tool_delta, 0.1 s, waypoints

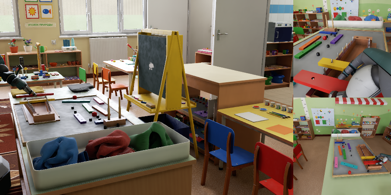R -667 449 1853, 63 71 30, 45 -2 -89, 15, tips 15 26 124, 15 67 125, 7 45 62. Base. Camera 534, 0 25 97, 100 0 0

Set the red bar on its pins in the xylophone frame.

R491500509500500500485t500508498i501492498m500500500 B499500500
